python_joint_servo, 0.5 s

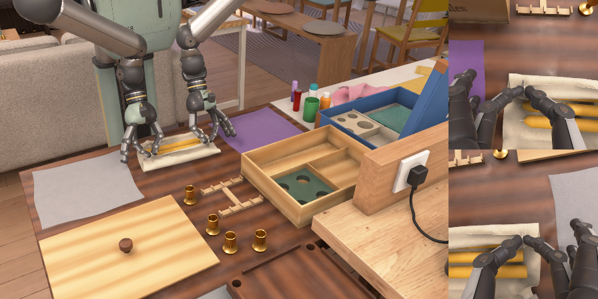R joints 111 23 -128 136 -68 -34 -63, 452 -153 848, 49 -5 -87, -13 -99 -1, 0, tips 0 -10 146, 23 78 145, 0 6 147, -23 78 145. L joints 111 9 -125 125 -58 -29 -77, 480 30 849, 49 -8 -87, -14 -99 1, 0, tips 0 11 145, 23 -77 145, 0 -6 147, -23 -77 145. Torso joints 676. Base. Camera 1393 -515 1505, -70 46 -55, 55 83 0
right.servo_j([1.930, 0.402, -2.240, 2.380, -1.186, -0.602, -1.102])
right.gripper.move(0.000)
right.move_thumb(0.000, -0.010, 0.146)
right.move_index(0.023, 0.078, 0.145)
right.move_middle(0.000, 0.006, 0.147)
right.move_ring(-0.023, 0.078, 0.145)
left.servo_j([1.939, 0.155, -2.183, 2.175, -1.019, -0.504, -1.346])
left.gripper.move(0.000)
left.move_thumb(0.000, 0.011, 0.145)
left.move_index(0.023, -0.077, 0.145)
left.move_middle(0.000, -0.006, 0.147)
left.move_ring(-0.023, -0.077, 0.145)
torso.move(0.676)
base.move(0.000, 0.000, 0.000)

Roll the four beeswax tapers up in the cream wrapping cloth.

right.servo_j([1.930, 0.401, -2.243, 2.377, -1.189, -0.597, -1.102])
right.gripper.move(0.001)
right.move_thumb(0.000, 0.006, 0.138)
right.move_index(0.023, 0.077, 0.146)
right.move_middle(0.000, -0.016, 0.135)
left.servo_j([1.939, 0.153, -2.186, 2.172, -1.023, -0.500, -1.346])
left.move_thumb(0.000, -0.004, 0.138)
left.move_index(0.023, -0.078, 0.145)
left.move_middle(0.000, 0.014, 0.136)
left.move_ring(-0.023, -0.078, 0.145)
